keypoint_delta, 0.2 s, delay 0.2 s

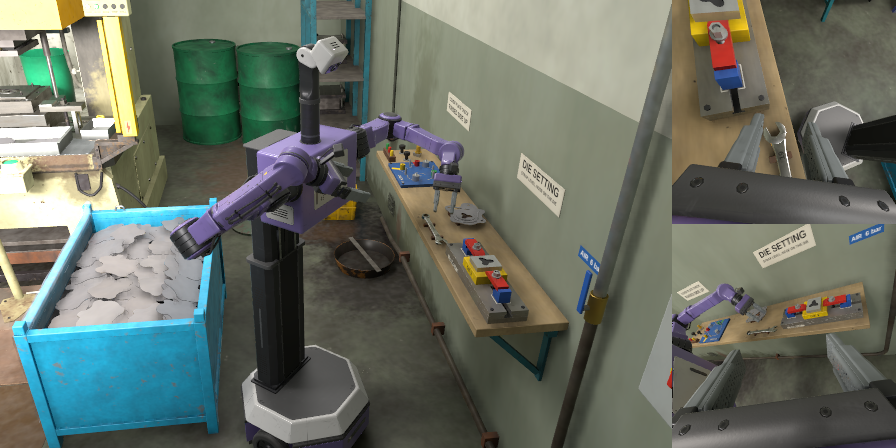R 58 601 1351, 74 44 51, 41 30 -86, 94. L 387 880 1771, -16 78 -61, -97 0 25, 46. Base. Camera 1018, 1 47 88, 100 -1 0

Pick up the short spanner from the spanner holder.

R507503494500499500499500501 L506502495498501501498502501 B497500501
